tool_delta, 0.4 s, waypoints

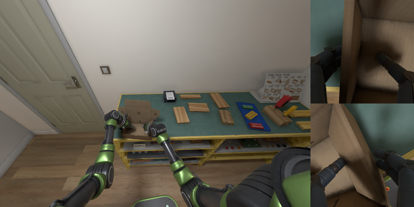R -43 798 484, 0 93 37, 88 17 -45, 52, tips 0 -39 145, 12 28 147, -12 33 147. L -239 816 519, -8 96 26, 99 11 -7, 55, tips 0 36 146, 12 -35 146, -12 -36 147. Base. Camera 840, 0 71 71, 100 0 0

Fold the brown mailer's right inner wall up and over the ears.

R519492512499513467498t500501500i500492500m500502500 L489499518505497502501t500502502i500500500m500500500 B500500500
